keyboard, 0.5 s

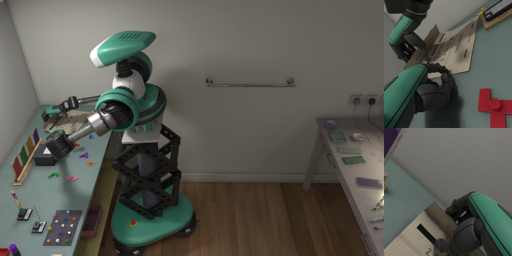R -874 1273 1697, -41 91 9, -91 -41 -5, 30, tips 15 17 125, 22 63 124, 6 60 120, -10 56 115, -28 67 109. L -767 1330 1566, -8 96 25, 31 26 -91, 0, tips 33 -78 94, 29 -110 121, 5 -40 64, -10 -37 59, -22 -37 54. Base. Camera 1322, 0 61 79, 100 0 0

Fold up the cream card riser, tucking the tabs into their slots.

R> r12 s9 k5 e5 l19 z44 thumb 0 -11 0 index -1 19 1 middle -2 19 2 ring -2 21 2 little 0 19 -2
